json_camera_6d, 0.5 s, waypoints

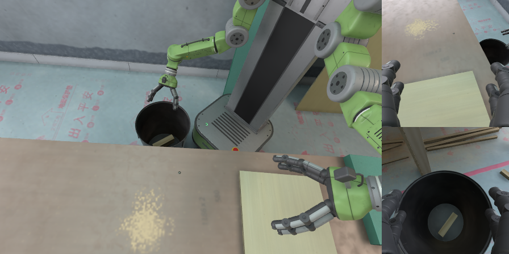R -147 -124 1062, -28 93 24, -95 -31 8, 126, tips 18 -71 147, 18 71 147, -18 71 147, -18 -72 147. L 199 144 448, -78 18 59, 25 -78 57, 126, tips 18 74 147, 18 -74 147, -18 -74 147, -18 74 147. Camera 1404, 9 -50 -86
{"right": {"position": [-0.147, -0.124, 1.062], "rotation": [-0.152, 0.208, -0.966, -0.947, -0.310, 0.082], "gripper": 0.126, "thumb": [0.018, -0.071, 0.147], "index": [0.018, 0.071, 0.147], "middle": [-0.018, 0.071, 0.147], "ring": [-0.018, -0.072, 0.147]}, "left": {"position": [0.199, 0.144, 0.448], "rotation": [-0.569, -0.594, -0.569, 0.250, -0.784, 0.568], "gripper": 0.126, "thumb": [0.018, 0.074, 0.147], "index": [0.018, -0.074, 0.147], "middle": [-0.018, -0.074, 0.147], "ring": [-0.018, 0.074, 0.147]}}

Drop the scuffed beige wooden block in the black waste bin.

{"right": {"position": [-0.135, -0.169, 1.040], "rotation": [-0.151, 0.204, -0.967, -0.948, -0.307, 0.083], "gripper": 0.126, "thumb": [0.018, -0.074, 0.147], "index": [0.018, 0.074, 0.147], "middle": [-0.018, 0.074, 0.147], "ring": [-0.018, -0.074, 0.147]}, "left": {"position": [0.199, 0.144, 0.448], "rotation": [-0.569, -0.594, -0.568, 0.250, -0.784, 0.569], "gripper": 0.126, "thumb": [0.018, 0.074, 0.147], "index": [0.018, -0.074, 0.147], "middle": [-0.018, -0.074, 0.147], "ring": [-0.018, 0.074, 0.147]}}
